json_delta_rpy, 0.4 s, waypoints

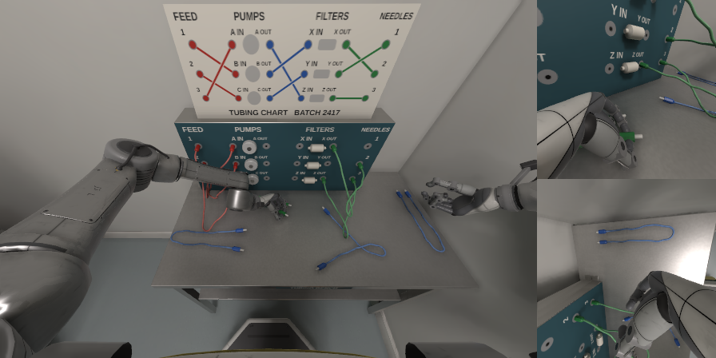R 508 -499 252, 64 74 -20, -1 -26 -97, 16, tips 16 28 122, 18 74 124, 7 47 80, -11 43 71. L 568 -66 13, -29 -58 -76, -90 44 0, 1, tips 18 -38 122, 21 -63 124, 7 -47 72, -11 -45 63. Base. Head 0 46. Camera 136 -2 685, 69 0 -72, 0 -100 0

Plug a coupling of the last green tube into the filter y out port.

{"right": {"position": {"x": 0.1, "y": -0.3, "z": -0.2}, "rotation": {"roll": 0.2, "pitch": 0.0, "yaw": 0.2}, "grip": 0.17, "thumb": {"thumb_x": -0.6, "thumb_y": -0.5, "thumb_z": -0.1}, "index": {"index_x": 0.0, "index_y": -0.1, "index_z": 0.0}, "middle": {"middle_x": 0.0, "middle_y": 0.0, "middle_z": -0.8}, "ring": {"ring_x": 0.0, "ring_y": -0.1, "ring_z": -0.7}}, "left": {"position": {"x": -1.9, "y": -61.1, "z": 40.9}, "rotation": {"roll": -0.2, "pitch": 0.0, "yaw": 0.0}, "thumb": {"thumb_x": 1.0, "thumb_y": -11.1, "thumb_z": -4.0}, "index": {"index_x": 0.4, "index_y": 12.1, "index_z": -6.2}, "middle": {"middle_x": 0.0, "middle_y": -1.0, "middle_z": -4.0}, "ring": {"ring_x": -1.0, "ring_y": -1.6, "ring_z": -3.0}}, "base": {"forward": -0.3, "left": -0.1, "turn_left": 0.0}, "head": {"pan": -0.5, "tilt": -0.1}}
